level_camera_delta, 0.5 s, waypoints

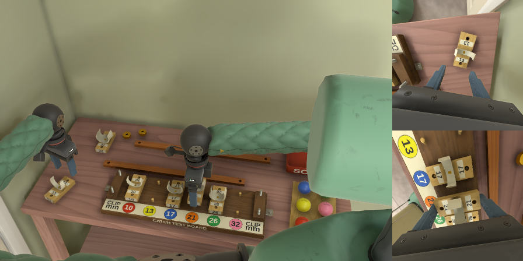R -11 960 791, 0 100 0, 18 0 98, 95. L -430 944 868, 1 100 0, -87 1 50, 56. Base. Camera 1022, -1 67 74, 100 1 0

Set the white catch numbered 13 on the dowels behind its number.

R500509500500500500491 L491508500500501501500 B500500500
